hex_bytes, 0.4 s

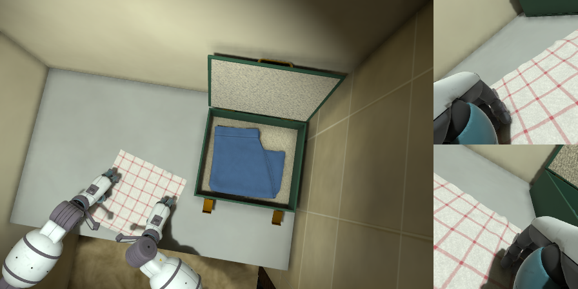R -229 1309 -85, 0 100 1, 42 -1 91, 49, tips 21 23 153, 30 93 154, 6 93 155. L -451 1309 18, 1 100 2, -42 2 -91, 51, tips 21 -22 153, 30 -93 154, 6 -94 155. Base. Camera 1330, 0 99 15, 100 0 0

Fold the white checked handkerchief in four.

7FB7FE7EA80080080093C80080080080080080080080C8068047FA7FD80080080093E800800800800800800800800800800800800
